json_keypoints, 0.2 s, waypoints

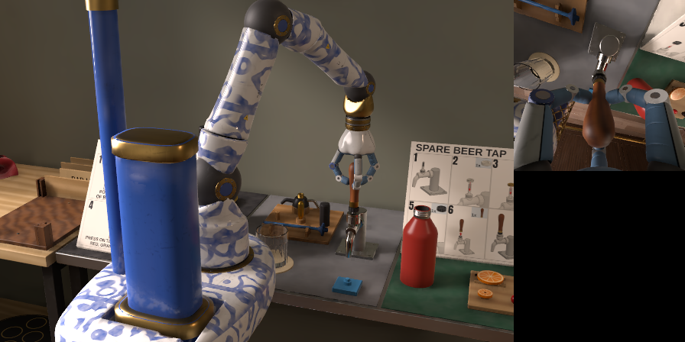R 413 -213 210, 0 0 -100, -19 -98 0, 23, tips 0 -20 132, 16 9 132, -17 10 132. Base. Camera -1066 -548 786, 87 35 -34, 37 -93 -1
{"arm": {"points": [413.4, -213.6, 329.5, 417.1, -192.2, 209.5, 409.1, -234.3, 209.5], "thumb": [0.0, -19.8, 131.7], "index": [16.4, 9.3, 131.6], "middle": [-17.2, 9.5, 132.4]}, "base": [0.0, 0.0, 0.000]}

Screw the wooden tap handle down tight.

{"arm": {"points": [414.3, -213.3, 330.3, 422.5, -201.7, 210.3, 405.5, -223.8, 210.2], "thumb": [0.0, -15.4, 129.3], "index": [8.8, 5.6, 126.8], "middle": [-8.5, 4.2, 127.1]}, "base": [0.1, 0.1, 0.000]}
